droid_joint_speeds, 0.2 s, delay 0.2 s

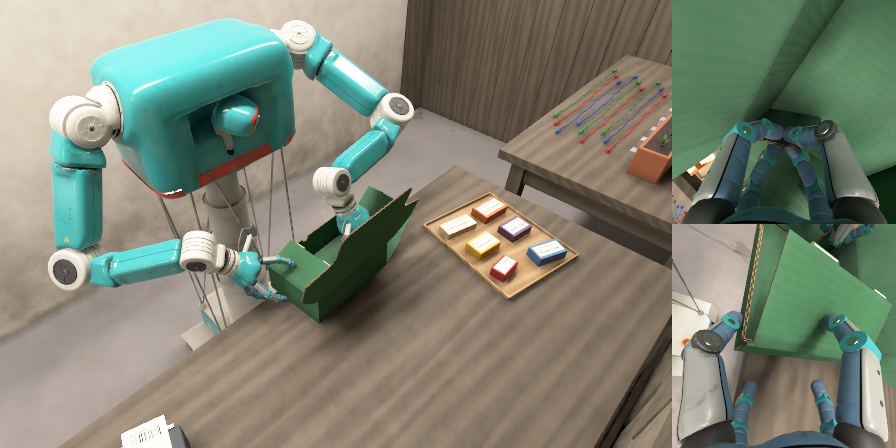R joints 9 29 -32 119 46 -65 69, 367 -93 847, 30 64 -70, 90 -43 0, 103, tips 0 -61 125, 58 0 125, 0 55 125, -55 0 125. L joints 56 32 -73 105 -141 98 -16, 433 151 843, 33 24 -91, -6 -96 -28, 2, tips 0 8 117, 10 0 119, 0 -7 118, -7 0 118. Torso joints 491. Base. Camera 992 -467 1676, -55 50 -67, 69 73 -2

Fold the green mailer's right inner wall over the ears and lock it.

[0.30, -0.04, -0.06, -0.25, 0.34, -0.36, 0.00, 0.32, 0.000, 0.027, -0.001, -0.032, 0.000, 0.003, 0.000, -0.028, 0.000, 0.028, 0.000, 0.000, 0.00, 0.00, 0.00, 0.00, 0.00, 0.00, 0.00, 1.00, 0.000, 0.000, 0.000, 0.000, 0.000, 0.000, 0.000, 0.000, 0.000, 0.000, 0.000, 0.000, 0.000, 0.000, 0.000, 0.00]
